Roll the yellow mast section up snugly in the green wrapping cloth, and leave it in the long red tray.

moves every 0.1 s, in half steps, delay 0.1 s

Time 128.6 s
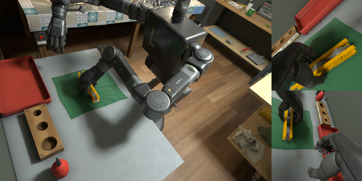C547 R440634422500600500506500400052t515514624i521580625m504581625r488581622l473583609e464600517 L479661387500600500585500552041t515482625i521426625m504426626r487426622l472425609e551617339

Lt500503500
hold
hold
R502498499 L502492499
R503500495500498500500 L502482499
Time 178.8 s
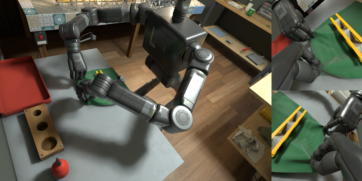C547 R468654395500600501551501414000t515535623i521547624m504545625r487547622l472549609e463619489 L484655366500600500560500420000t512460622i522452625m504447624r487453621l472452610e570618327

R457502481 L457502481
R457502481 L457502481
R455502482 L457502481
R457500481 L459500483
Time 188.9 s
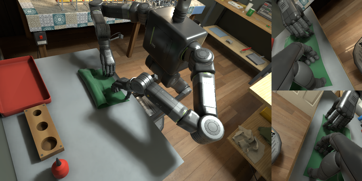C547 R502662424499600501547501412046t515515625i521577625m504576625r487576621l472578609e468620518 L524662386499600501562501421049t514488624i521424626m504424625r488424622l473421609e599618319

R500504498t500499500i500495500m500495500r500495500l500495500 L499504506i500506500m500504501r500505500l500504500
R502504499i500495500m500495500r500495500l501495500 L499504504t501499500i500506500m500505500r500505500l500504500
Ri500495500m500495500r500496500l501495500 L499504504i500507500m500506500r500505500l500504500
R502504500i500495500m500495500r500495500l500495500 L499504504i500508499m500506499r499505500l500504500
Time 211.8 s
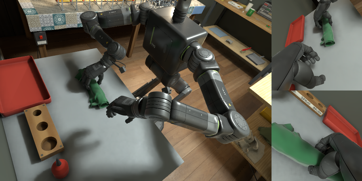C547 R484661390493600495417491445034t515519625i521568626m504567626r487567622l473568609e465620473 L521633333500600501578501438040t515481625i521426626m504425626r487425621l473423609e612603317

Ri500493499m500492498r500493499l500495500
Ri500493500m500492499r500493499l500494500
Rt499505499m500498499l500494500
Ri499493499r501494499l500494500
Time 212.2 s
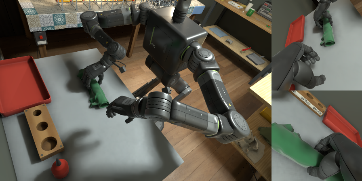C547 R484661390493600495417491445034t516515625i522564626m504563626r487562622l472562610e465620473 L521633333500600501578501438040t515481625i521426626m504425626r487425621l473423609e612603317

Rt499508499i499496499m500497499r501493499
Rt500513499i499494498m500496499
Rt500519497i500491497m500495498r500497499
Rt500521497i500490497m500495498r501496498
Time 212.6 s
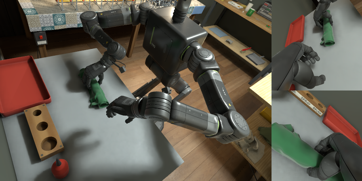C547 R484661390493600495417491445034t516513625i521562626m504561626r487559623l472559610e465620473 L521633333500600501578501438040t515481625i521426626m504425626r487425621l473423609e612603317

hold
hold
Rr500497499l501497499
R500500502t499521497
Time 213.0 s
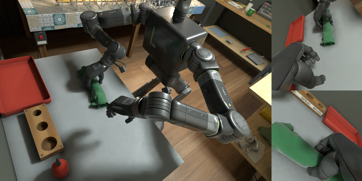C547 R484661390493600496417492445033t517514625i521563626m504562626r488559622l472558610e465620473 L521633333500600501578501438040t515481625i521426626m504425626r487425621l473423609e612603317

hold
R499496504
R497492503m501494498
R491482504500498500500
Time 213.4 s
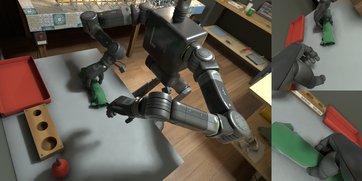C547 R484661390493600495417491445033t517514625i521563626m504561626r487559622l472557609e465620473 L521633333500600501578501438040t515481625i521426626m504425626r487425621l473423609e612603317

R486470505
R480460507
R471452509500498500500
R462452513
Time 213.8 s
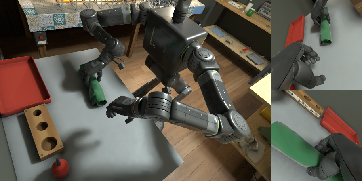C547 R481656390493600495417492444033t517514625i521563626m504561626r487559622l472557609e464617475 L521633333500600501578501438040t515481625i521426626m504425626r487425621l473423609e612603317

R451460514500496500500
R442472518500496500500
R428482523498494500500e491480553
R419490525498494500500
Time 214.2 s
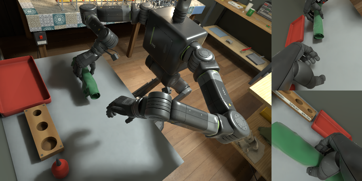C547 R471648393493600496419492442033t517514625i521563626m504561626r487559622l472557609e462613482 L521633333500600501578501438040t515481625i521426626m504425626r487425621l473423609e612603317

R415496524500494500500
R414496523500494502500
R415498526500494502500
R419498525498494500500
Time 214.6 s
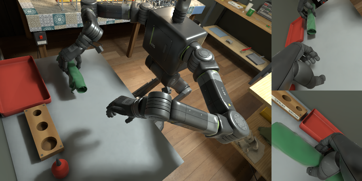C547 R451647398493600495422492438033t517514625i521563626m504561626r487559622l472557609e461610495 L521633333500600501578501438040t515481625i521426626m504425626r487425621l473423609e612604317

R431498520498494500500
R444498517
R464498513500498502500
R479496509
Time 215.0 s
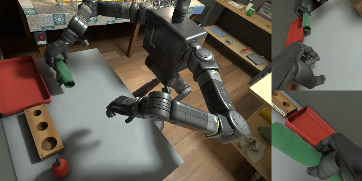C547 R437647402494600494424492435033t517514625i521563626m504561626r487559622l472557609e461610500 L521633333500600501578501438040t515481625i521426626m504425626r487425621l473423609e612604317

hold
Re498492500
R502498500
hold
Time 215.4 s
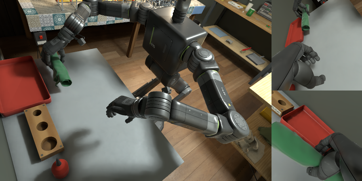C547 R435647402493600494424491435033t517514625i521563626m504561626r487559622l472557609e461609500 L521633333500600501578501438040t515481625i521426626m504425626r487425621l473423609e612604317

hold
hold
hold
hold
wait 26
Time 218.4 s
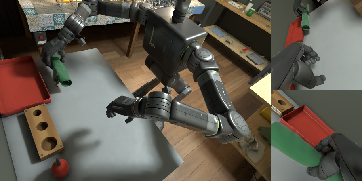C547 R435647402493600494424491435033t517514625i521563626m504561626r487559622l472557609e461609500 L521633333500600501578501438040t515481625i521426626m504425626r487425621l473423609e612604317

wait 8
R493498496
R485500488
R473502477
R461504467
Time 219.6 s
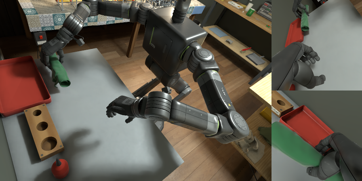C547 R434647401493600494424491435033t517514625i521563626m504561626r487559622l472557609e461609499 L521633333500600501578501438040t515481625i521426626m504425626r487425621l473423609e612604317

R450504460500500500500
R446506460
R444506459
R448510462
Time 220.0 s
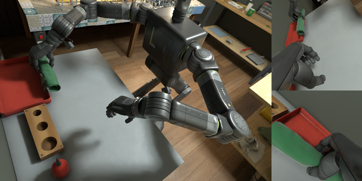C547 R424649393494600495424492435033t517514625i521563626m504561626r487559622l472557609e461610489 L521633333500600501578500438040t515481625i521426626m504425626r487425621l473423609e612604317

R453514467e505498448
R457518473
R461520476
R466524479
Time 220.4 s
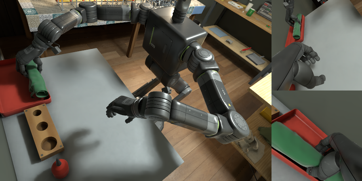C547 R413652385494600495424492435033t517514625i521563626m504561626r487559622l472557609e462610478 L521633333500600501578501438040t515481625i521426626m504425626r487425621l473423609e612604317

R470520482
R471516482
R473514483
R477512486
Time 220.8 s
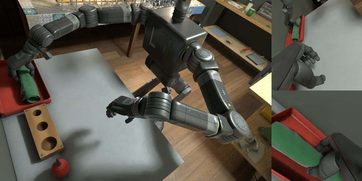C547 R406657380494600495424492435033t517514625i521563626m504561626r487559622l472557609e464611469 L521633333500600501578501438040t515481625i521426626m504425626r487425621l473423609e612604317

R482506489
R489502495
hold
hold
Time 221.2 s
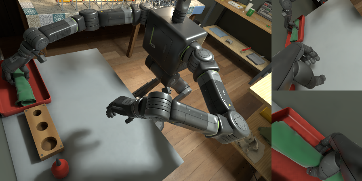C547 R402659377494600495424492435033t517514625i521563626m504561626r487559622l472557609e466611462 L521633333500600501578501438040t515481625i521426626m504425626r487425621l473423609e613604317

hold
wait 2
R500498502m500494498
Rt499517497i499494498m500499499r500503500l499504501
Rt498504499i500509500m500513501r500512501l498517503
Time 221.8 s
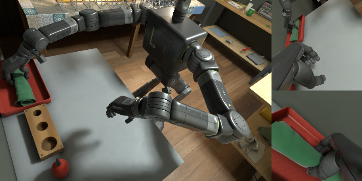C547 R402659377493600495424491435033t517514625i521563626m504561626r487559622l472557609e466611462 L521633333500600501578501438040t515481625i521426626m504425626r487425621l473423609e613604317

Rt498492500i500523500m500526500r500524501l500526501
Rt499487500i500525499m500522500r500527499l501528498
Rt500487500m500517499
Ri500507499m500507499l501510497
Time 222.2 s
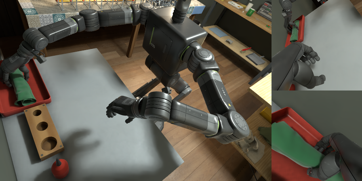C547 R402659377493600495424491435059t515509625i521583627m504583626r487581623l471583611e466611462 L521633333500600501578501438040t515481625i521426626m504425626r487425621l473423609e612604317

Rr500503500
hold
R503494503
R503488503
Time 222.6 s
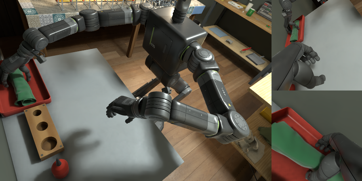C547 R402659377493600495424491435072t515503625i521590626m504590625r487591622l472592608e466611462 L521633333500600501578501438040t515481625i521426626m504425626r487425621l473423609e612604317

R503478505
R504468507
R506458508
R508450510
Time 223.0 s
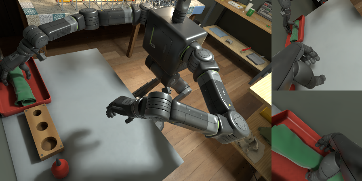C547 R402655378493600495424491435073t515503625i521590626m504590625r487591622l472592608e466610464 L521633333500600501578501438040t515481625i521426626m504425626r487425621l473423609e612604317

R514446518500500498500
R520444528e487472536
R527442540501500496500
R534442554503500497500
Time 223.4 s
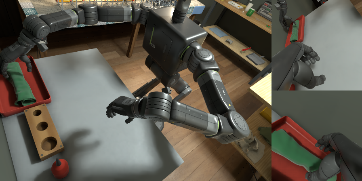C547 R406643382494600495424492435073t515503625i521590626m504590625r487591622l472592608e463604472 L521633333500600501578501438040t515481625i521426626m504425626r487425621l473423609e613603317

R541442566503500497500
R544442571503500495500
R545440573504500493500
R545442573
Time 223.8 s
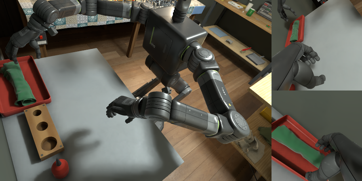C547 R413633394496600497424495435073t515503625i521590626m504590625r487591622l472592608e460601484 L521633333500600501578501438040t515481625i521426626m504425626r487425621l473423609e613603317

R543448567503500495500e499476560
R535454556503500495500e502476548
R526466542
R518476527503498497500
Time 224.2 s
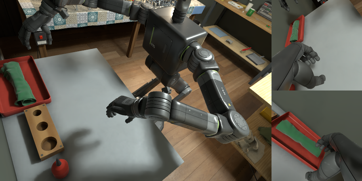C547 R422621408499600499424498435073t515503625i521590626m504590625r487591622l472592608e460596499 L521633333500600501578501438040t515481625i521426626m504425626r487425621l473423609e612603317

R511488515
hold
hold
hold
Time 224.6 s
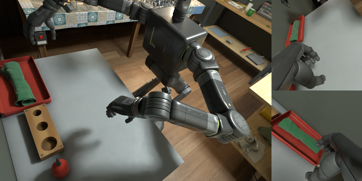C547 R424619411500600500424500435073t515503625i521590626m504590625r487591622l472592608e461595500 L521633333500600501578501438040t515481625i521426626m504425626r487425621l473423609e612604317

hold
R501498502
hold
hold
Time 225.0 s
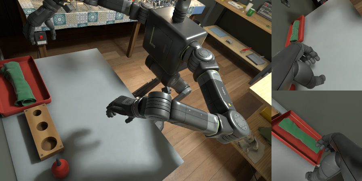C547 R424619411500600500424500435073t515503625i521590626m504590625r487591622l472592608e461595500 L521633333500600501578501438040t515481625i521426626m504425626r487425621l473423609e612604317

hold
hold
hold
hold
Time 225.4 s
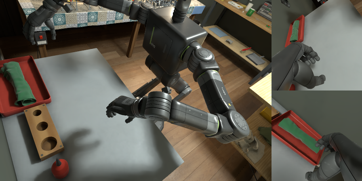C547 R424619411500600500424500435073t515503625i521590626m504590625r487591622l472592608e461595500 L521633333500600501578501438040t515481625i521426626m504425626r487425621l473423609e612604317

done
